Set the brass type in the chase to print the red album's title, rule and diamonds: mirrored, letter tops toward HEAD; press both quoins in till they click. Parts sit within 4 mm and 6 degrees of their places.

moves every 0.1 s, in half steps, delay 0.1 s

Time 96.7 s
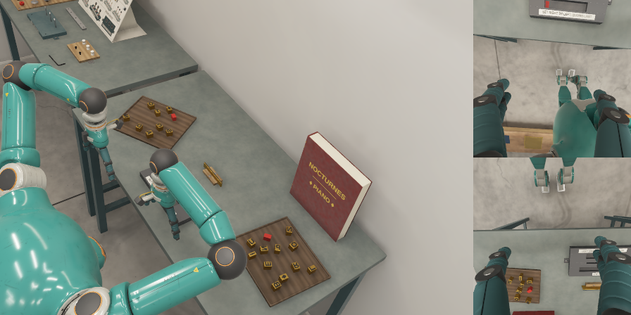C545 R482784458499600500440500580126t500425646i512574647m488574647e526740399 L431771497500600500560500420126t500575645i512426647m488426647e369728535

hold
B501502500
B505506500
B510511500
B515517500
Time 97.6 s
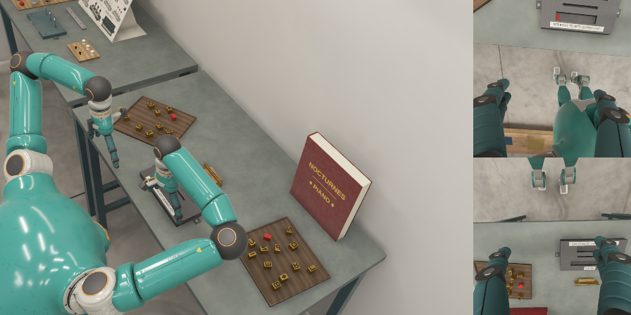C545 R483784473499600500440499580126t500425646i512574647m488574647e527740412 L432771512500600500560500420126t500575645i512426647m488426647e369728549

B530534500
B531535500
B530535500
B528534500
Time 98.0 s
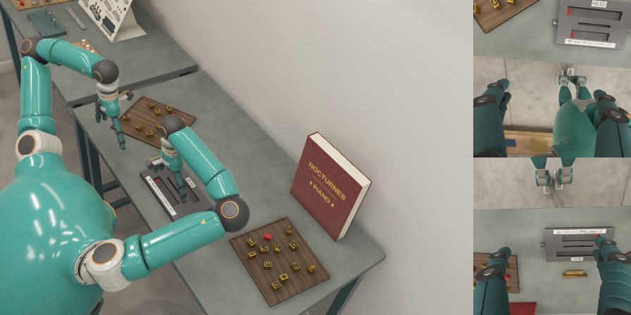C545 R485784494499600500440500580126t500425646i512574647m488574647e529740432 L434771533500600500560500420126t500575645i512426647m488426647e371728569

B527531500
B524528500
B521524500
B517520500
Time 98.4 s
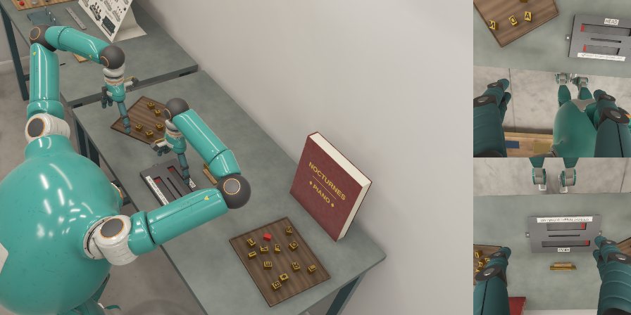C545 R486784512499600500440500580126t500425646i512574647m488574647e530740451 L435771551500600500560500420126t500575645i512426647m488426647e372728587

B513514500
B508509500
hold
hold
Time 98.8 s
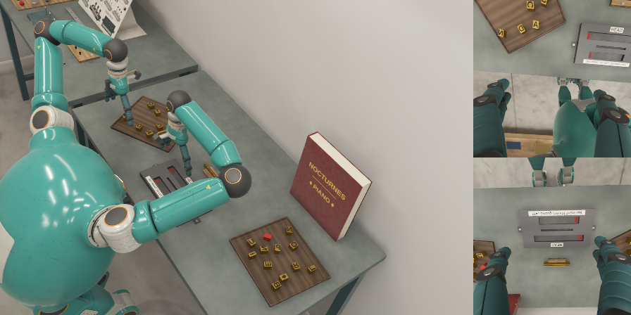C545 R487784520499600500440500580126t500425646i512574647m488574647e530740460 L436771559500600500560500420126t500575645i512426647m488426647e373728596

hold
R508500494500504500500 L500502508500494500500
R525504488500512500500 L504508525500486500500
R557508472500526500500 L509518558500468500500
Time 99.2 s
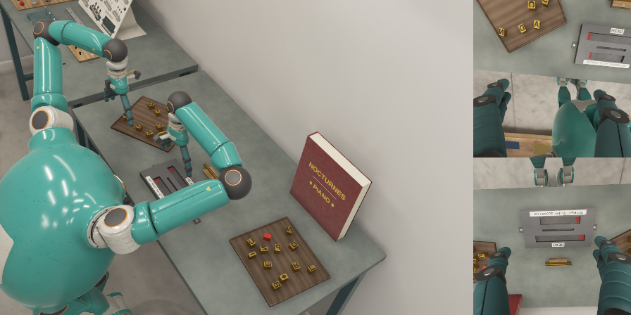C545 R488784518499600500442500582126t500425646i512574647m488574647e531740459 L436771559500600500562500422126t500575645i512426647m488426647e372729596

R588510454500540500500 L512528586501450501500
R607512442500548500500 L514534604501438501500
R618514436500554500500e514510395 L515538616500432500500
R623516434499556499500 L515538621500430500500
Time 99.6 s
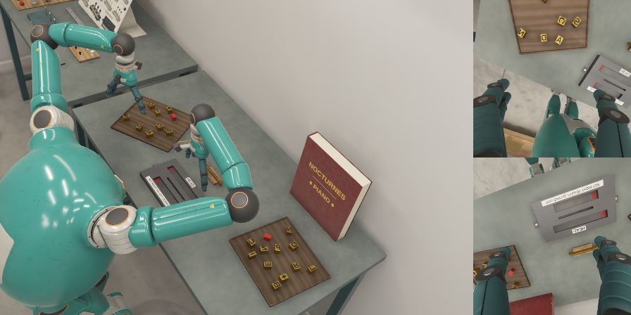C545 R508786508499600500470499595126t500425646i512574647m488574647e536744443 L439777579500600500588500452126t500575645i512426647m488426647e368734598

R621514436499556499500 L515538621503430500500
R621516436500554500500 L516540620503430500500
R620514437500554500500 L515538618503432500500
R605512445499548499500 L513534606503440500500
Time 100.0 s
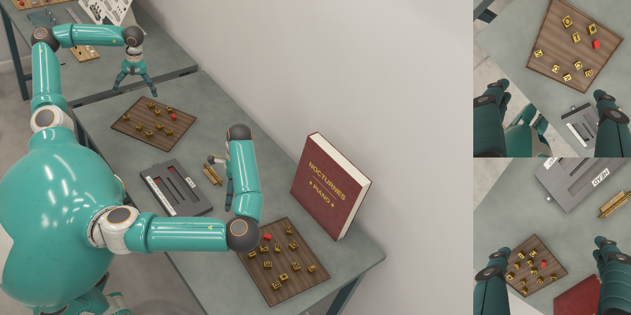C545 R535790493499600500513500599126t500425646i512574647m488574647e536747422 L442786606500600499600500504126t500575645i512426647m488426647e367739600

R586510455500540497500 L514526587503450500500e523498505
R557508469500526497500 L509518558503466500500
R529504484500514500500 L505508530501482499500
R511502494 L502506510501492499500
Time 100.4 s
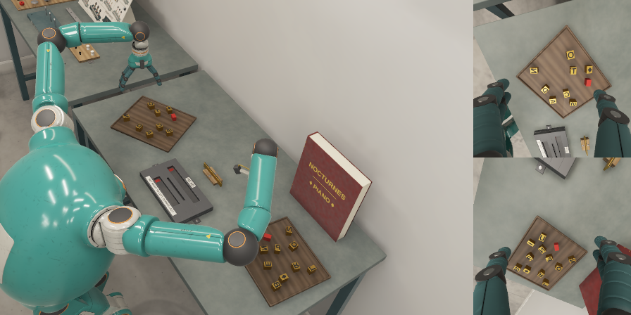C545 R552792485500600500538500593126t500425646i512574647m488574647e535748413 L444791622500600500593500536126t500575645i512426647m488426647e372739601

R503502500 L500504503
hold
R499502501
hold
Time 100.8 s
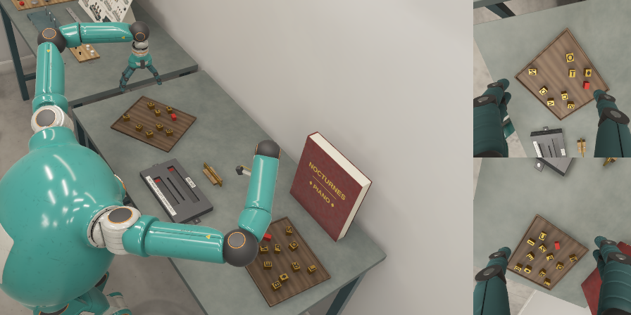C545 R553792484499600500539500592126t500425646i512574647m488574647e535749413 L444792623500600500593500538126t500575645i512426647m488426647e372739601

hold
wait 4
R500498503
hold
R500500500
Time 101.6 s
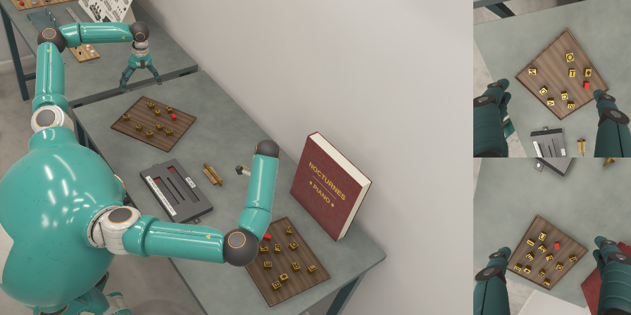C545 R552792485500600500539500592126t500425646i512574647m488574647e535749413 L444792623500600500593500538126t500575645i512426647m488426647e372739601

hold
R501502499500502500500t500508500i500492500m500492500 L503502500500504500500t500492500i500509500m500509500
R503504497500504500500t500512500i500488500m500488500 L506504503500508500500t500488500i500512500m500512500
R505512494500508500500t500511500i500489500m500489500 L511512505500520500500t500489500i500511500m500511500
R508524488500514500500t500509499i500490499m500490499 L521524509500538500500t500491499i500511499m500511499
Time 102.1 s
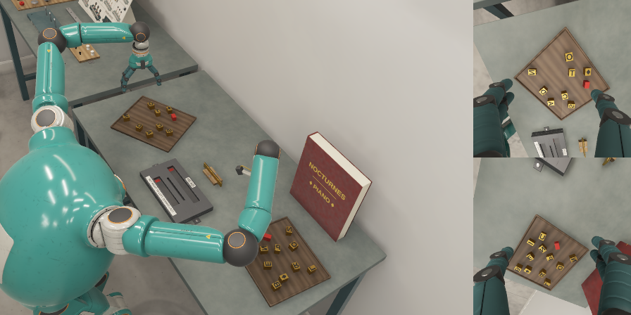C545 R553792484500600500540500591117t500432646i512567647m488567647e535749413 L445792623500600500594500535118t500568646i512434647m488434647e373739601

R514532483500520500500t500507500i500489500m500489500e494500480 L531532513500554500500t500493500i500511500m500511500
R515538481500524500500t500506500i500489500m500489500e495502482 L537536513500564500500t500494500i500511500m500511500
R516538480500526500500t500506500i500488500m500488500 L537538513500566500500t500494500i500512500m500512500
R518538481500526500500t500507500i500489500m500489500 L539538514500566500500t500493500i500512500m500512500
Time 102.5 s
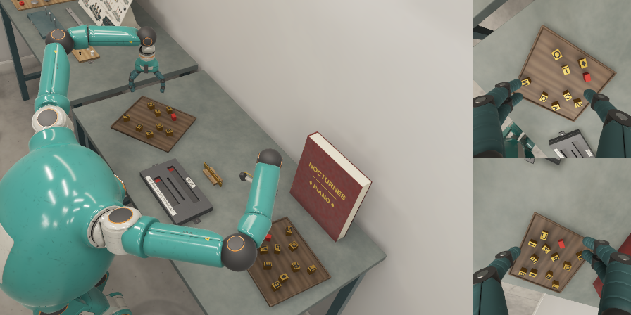C545 R555799481500600500553500585094t500442646i512554647m488554647e534750410 L451799626500600500600500497095t500558646i512447647m488447647e379741603

R518540481500526500500t500507500i500489500m500489500 L537538516500566500500t500492500i500512500m500512500
R516538480500526500500t500508500i500488500m500488500 L537538516500566500500t500492500i500512500m500512500e541508503
R514538480500526500500t500508500i500488500m500488500 L537538516500568500500t500491500i500512500m500512500
R515538481501526499500t500509500i500488500m500488500 L539536514500568500500t500491500i500512500m500512500
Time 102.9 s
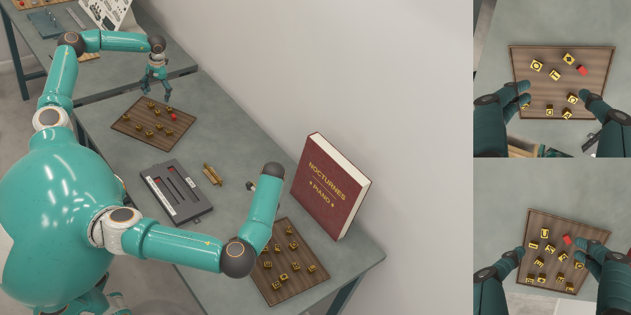C545 R559808477500600500569500572074t500450646i512541647m488541647e533752406 L459807629500600500586500449072t500550646i512460647m488460647e389743605

R518538481500526500500t500509500i500488500m500488500 L539538514500566500500t500491500i500512500m500512500
R516538480500526500500t500509500i500489500m500489500 L537540516501566499500t500490500i500511500m500511500
R515536481500524500500t500512500i500494500m500494500 L533536515500562497500t500488500i500505500m500505500
R512530484500520500500t500512500i500495500m500495500 L529530511499554499500t500488500i500504500m500504500
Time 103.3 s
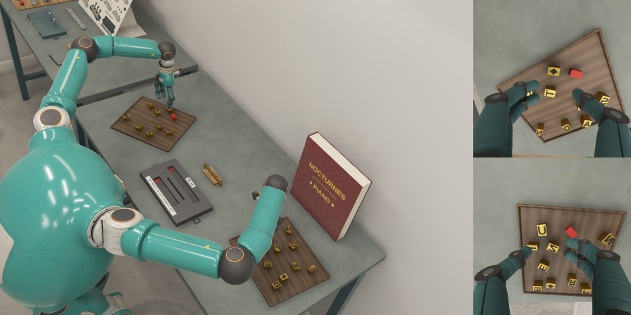C545 R563816472500600500582500557049t500460646i512527647m488527647e533755404 L468816632500600500550500414048t500539646i512474647m488474647e399748605

R510522490499514499500t500512500 L523522508500540500500t500488500
R505514494499508499500t500502499i500496499m500496499 L514512505500524500500t500498499i500504499m500504499
R503508497500504500500t500504498i500495498m500495498 L506506503500512500500t500497500i500501500m500501500
R501504499t500502500i500499500m500499500 L501504501t500497499i500502499m500502499
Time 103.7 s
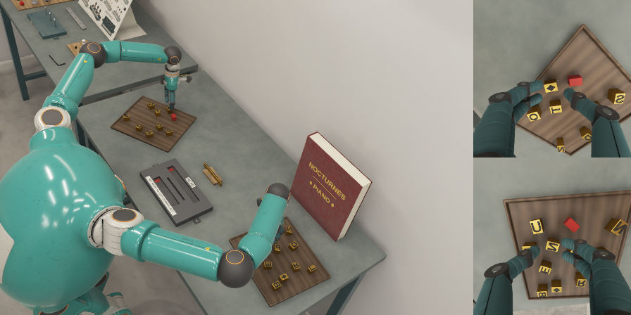C545 R565821470500600500588500547032t500473646i512522647m488522647e533756403 L473821634500600500521500402032t500526646i512478647m488478647e405752605

R500502500t500506499i500498500m500498500 L500504500t500493498i500503499m500503499
Rt500508499i500497500m500497500 Lt500499500i500499500m500499500
Rt500502500i500502500m500502500 Lt500498500i500502500m500502500
Lt500501501i500498501m500498501
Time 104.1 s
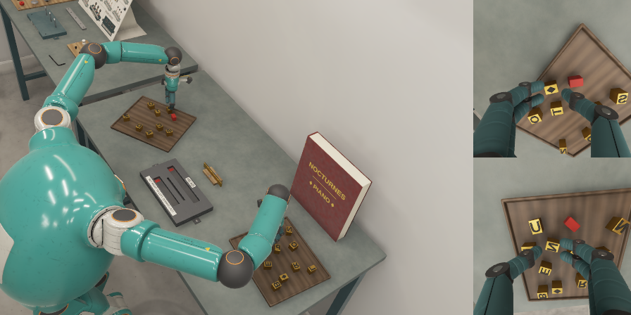C545 R565822470500600500588500547025t500477645i512519646m488519646e533757403 L473822634500600500519500402026t500523644i512480646m488480646e405753605

hold
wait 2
Li500499500m500499500
hold
L500500503
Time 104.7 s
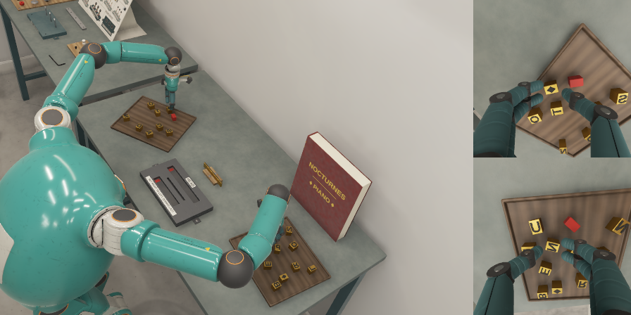C545 R565822470500600500588500547028t500477645i512522646m488522646e533757403 L473822634500600500520500402028t500524645i512478647m488478647e405753605

hold
L500500500
hold
R500506500
R500514500
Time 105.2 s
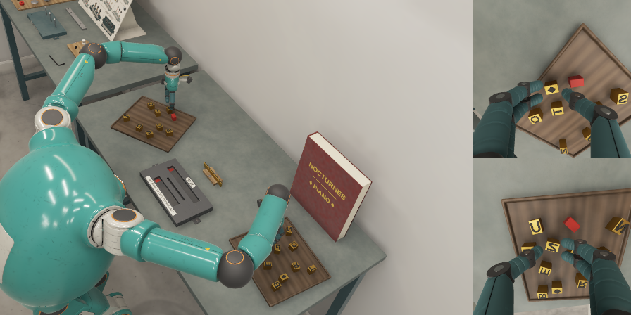C545 R565822470500600500588500547028t500477645i512522646m488522646e533756403 L473822634500600500520500402029t500524645i512478647m488478647e405753605

R500518500
R500520500
R500520500
R500518500
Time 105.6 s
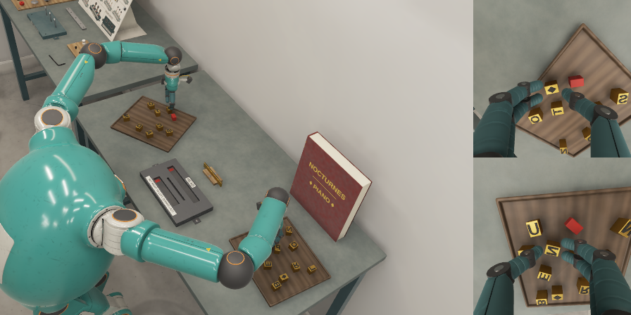C545 R565826470500600500588500547028t500477645i512522646m488522646e533758403 L473822634500600500520500402029t500524645i512478647m488478647e405753605

R500512500
R500506500
hold
hold
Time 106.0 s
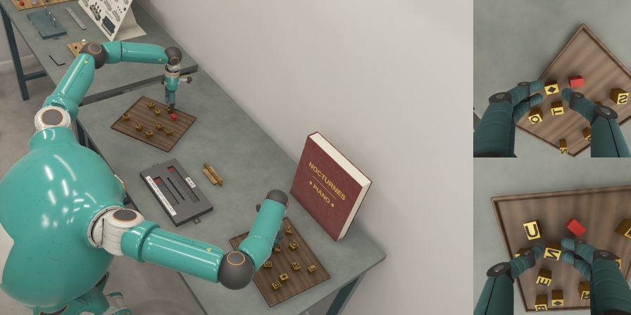C545 R565828470500600500588500547028t500477645i512522646m488522646e533759403 L473822634500600500520500402029t500524645i512478647m488478647e405753605

Rt500503500i500497500m500497500
Rt500504500i500496500m500496500
Ri500496500
Rt500504500i500496500m500496500
Rt500501500i500499500m500499500
Rt500504499i500498499m500497499
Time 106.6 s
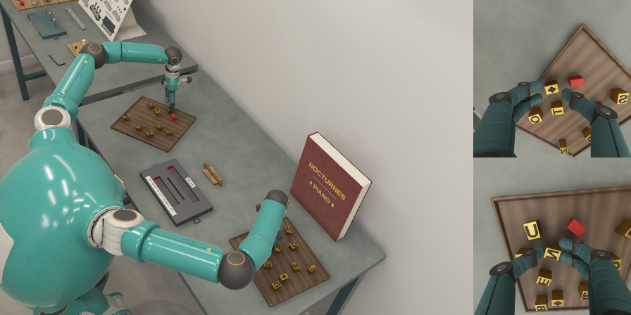C545 R565828470500600500588500547021t500481645i512518646m488519646e533759403 L473822634500600500520500402029t500524645i512478647m488478647e405753605

Rt500507497i500496498m500494498
hold
R500498500t500507498i500496499m500493498
R500482500m500492498
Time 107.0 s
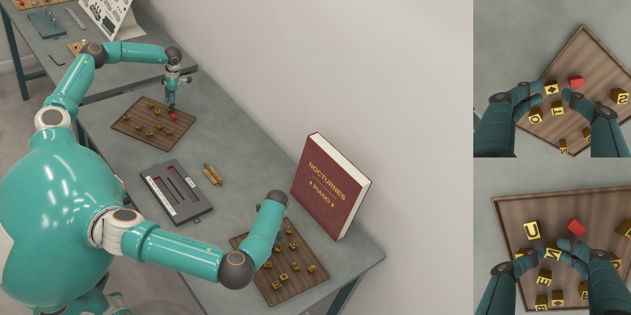C545 R565828470500600500588500547017t500483644i512515645m488519646e533759403 L473822634500600500520500402029t500524645i512478647m488478647e405753605

R500462500e497482494
R493454504501498499500i500499500m500491497e494480497
R482458513500496500500t500506498i500499500m500490497e497484503
R453474535500490500500e505492515
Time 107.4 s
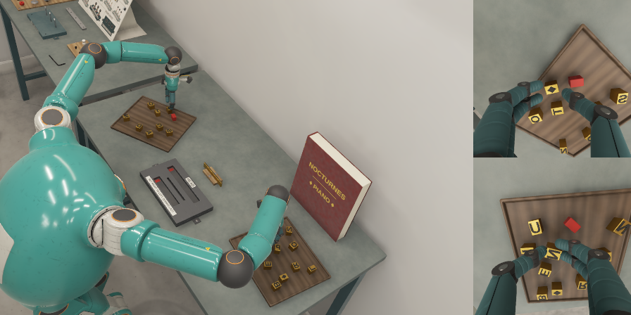C545 R564822470500600500588499547015t500483645i512512644m488519647e533756402 L473821634500600500520500402029t500524645i512478647m488478647e405752605

R424488560500482500500e511498529
R402498578500478500500e517502546
R391500587500476500500e522506564
R385500589500474500500e522506579
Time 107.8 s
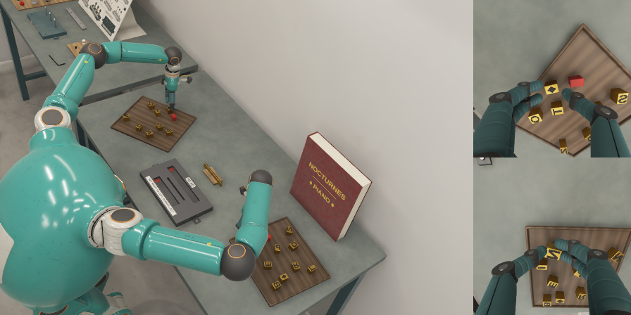C545 R549818482500600500582500557015t500483645i512512644m488519647e535755408 L473821634500600500520500402029t500524645i512478647m488478647e405753605

R385500589499476501500e520504593
R385498589501476501500
R388500587501476501500
R402500578500478500500
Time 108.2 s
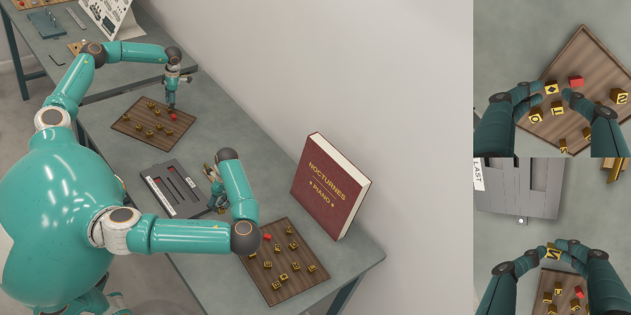C545 R523818502500600500569500572015t500483645i512512644m488519647e539756429 L473821635500600500520500402029t500524645i512478647m488478647e405752605

R418500563500480500500
R447500541501488501500
R472500521501494501500e494496530
R490502507
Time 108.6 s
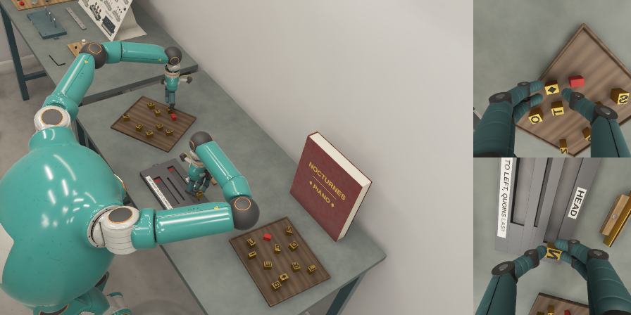C545 R506818515501600500559500581015t500483645i512512644m488519647e538758448 L473822635500600500520500402029t500524645i512478647m488478647e405752605

R497504503
hold
hold
hold
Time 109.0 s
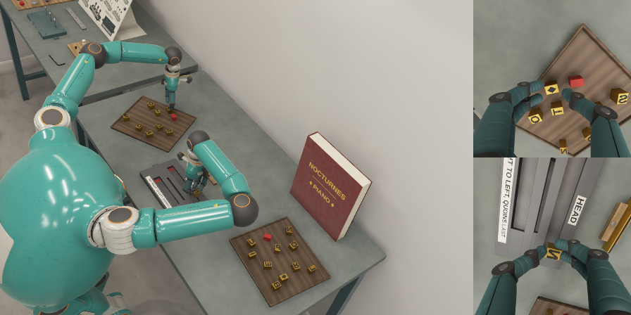C545 R504819517500600500558500582015t500483645i512512644m488519647e538757450 L473822634500600500520500402029t500524645i512478647m488478647e405752605

R498502496 L500506500
R497508492 L500512500
R497514494 L500518500
R499518499 L500520500
R500520500 L500520500
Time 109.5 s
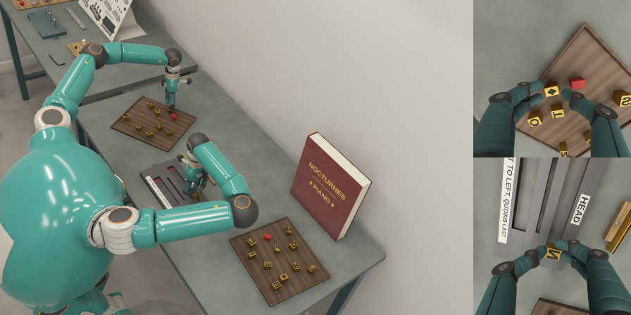C545 R504821515500600500558500581015t500483645i512512644m488519647e538758449 L473824634500600500520500402029t500524645i512478647m488478647e405753605

R500520500 L500518500
R501516499 L500512500
R504512496 L500506500
R503510494 L500502500
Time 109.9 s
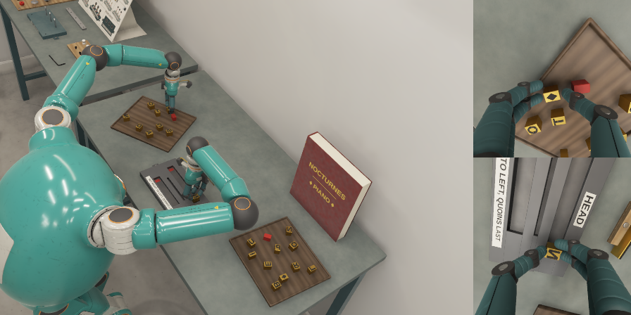C545 R504825515500600500558500582015t500483645i512512644m488519647e538761449 L473828635500600500520500402029t500524645i512478647m488478647e405755606

R501508496
hold
hold
Rt500504499m500492498 Lt500496500i500504500m500504500
Rt500501500m500497499 Li500505500m500505500
